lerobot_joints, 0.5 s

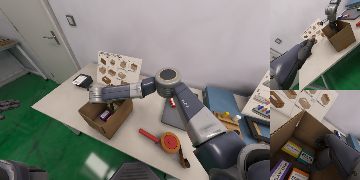R joints -16 87 -104 67 61 -95 122, 491 96 890, 0 0 -100, 81 -59 0, 75, tips 15 2 124, 21 91 125, 4 91 125, -13 92 122, -27 91 108. L joints 101 59 -32 88 100 -115 -52, 279 502 1061, 21 -15 -97, -79 55 -26, 30, tips 56 -104 74, 27 -144 97, 4 -153 102, -18 -145 97, -40 -123 85. Torso joints 561. Base. Head -3 47. Camera 112 -2 1422, 68 -4 -73, -5 -100 0
{"right_j1.pos": -16.4, "right_j2.pos": 87.3, "right_j3.pos": -104.3, "right_j4.pos": 66.8, "right_j5.pos": 61.1, "right_j6.pos": -94.8, "right_j7.pos": 122.1, "right_grip.pos": 78, "right_thumb_x.pos": 14.8, "right_thumb_y.pos": 1.6, "right_thumb_z.pos": 124.5, "right_index_x.pos": 21.3, "right_index_y.pos": 91.1, "right_index_z.pos": 125.4, "right_middle_x.pos": 4.1, "right_middle_y.pos": 91.3, "right_middle_z.pos": 125.0, "right_ring_x.pos": -12.6, "right_ring_y.pos": 91.8, "right_ring_z.pos": 121.6, "right_little_x.pos": -27.1, "right_little_y.pos": 91.2, "right_little_z.pos": 108.5, "left_j1.pos": 101.4, "left_j2.pos": 58.7, "left_j3.pos": -31.9, "left_j4.pos": 87.7, "left_j5.pos": 99.6, "left_j6.pos": -114.6, "left_j7.pos": -51.6, "left_grip.pos": 31, "left_thumb_x.pos": 55.7, "left_thumb_y.pos": -103.9, "left_thumb_z.pos": 74.5, "left_index_x.pos": 26.8, "left_index_y.pos": -143.6, "left_index_z.pos": 96.6, "left_middle_x.pos": 4.3, "left_middle_y.pos": -153.4, "left_middle_z.pos": 102.1, "left_ring_x.pos": -17.7, "left_ring_y.pos": -145.0, "left_ring_z.pos": 97.5, "left_little_x.pos": -39.5, "left_little_y.pos": -122.9, "left_little_z.pos": 85.0, "t1.pos": 561.0, "forward.pos": 0.0, "left.pos": 0.0, "turn_left.pos": 0.0, "pan.pos": -3.0, "tilt.pos": 47.0}

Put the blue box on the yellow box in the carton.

{"right_j1.pos": -11.7, "right_j2.pos": 98.6, "right_j3.pos": -95.8, "right_j4.pos": 71.7, "right_j5.pos": 66.6, "right_j6.pos": -103.7, "right_j7.pos": 114.9, "right_grip.pos": 77, "right_thumb_x.pos": 14.9, "right_thumb_y.pos": 1.5, "right_thumb_z.pos": 124.4, "right_index_x.pos": 21.3, "right_index_y.pos": 91.7, "right_index_z.pos": 125.4, "right_middle_x.pos": 4.2, "right_middle_y.pos": 91.9, "right_middle_z.pos": 125.0, "right_ring_x.pos": -12.6, "right_ring_y.pos": 92.0, "right_ring_z.pos": 121.6, "right_little_x.pos": -27.6, "right_little_y.pos": 93.6, "right_little_z.pos": 107.4, "left_j1.pos": 101.5, "left_j2.pos": 58.2, "left_j3.pos": -32.0, "left_j4.pos": 87.9, "left_j5.pos": 99.3, "left_j6.pos": -114.5, "left_j7.pos": -51.9, "left_grip.pos": 31, "left_thumb_x.pos": 55.2, "left_thumb_y.pos": -103.5, "left_thumb_z.pos": 74.8, "left_index_x.pos": 26.9, "left_index_y.pos": -143.0, "left_index_z.pos": 97.4, "left_middle_x.pos": 4.4, "left_middle_y.pos": -153.4, "left_middle_z.pos": 102.2, "left_ring_x.pos": -17.8, "left_ring_y.pos": -145.0, "left_ring_z.pos": 97.5, "left_little_x.pos": -39.5, "left_little_y.pos": -123.0, "left_little_z.pos": 84.8, "t1.pos": 564.9, "forward.pos": 0.0, "left.pos": 0.1, "turn_left.pos": 0.0, "pan.pos": -3.0, "tilt.pos": 46.9}
